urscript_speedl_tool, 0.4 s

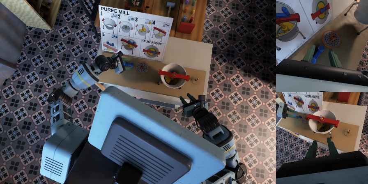R 255 879 132, -26 71 65, 93 0 36, 34. L -58 1027 374, 68 70 23, 32 0 -95, 46. Base. Camera 1073, 0 98 18, 100 0 0

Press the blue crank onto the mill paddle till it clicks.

speedl(in_tool([0.000, 0.000, 0.000, 0.00, 0.00, 0.00]), a=5) # right
rq_move(177) # right
speedl(in_tool([0.000, -0.004, 0.047, 0.00, 0.00, 0.00]), a=5) # left
rq_move(161) # left
set_base([0.000, 0.000, 0.000])
